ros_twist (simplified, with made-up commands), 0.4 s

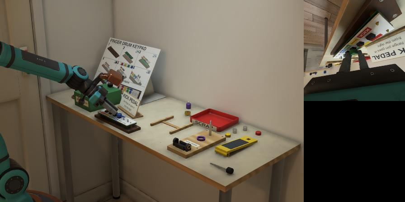R 507 -188 58, 45 -58 -68, 80 61 1, 22. Base. Camera -677 -1452 737, 71 62 -35, 66 -75 -1

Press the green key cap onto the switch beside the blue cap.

twist: {linear: {x: 0.001, y: 0.001, z: 0.002}, angular: {x: -0.01, y: -0.01, z: 0.00}}
gripper: {position: 0.032}
cmd_vel: {linear: {x: 0.000, y: 0.000}, angular: {z: 0.000}}
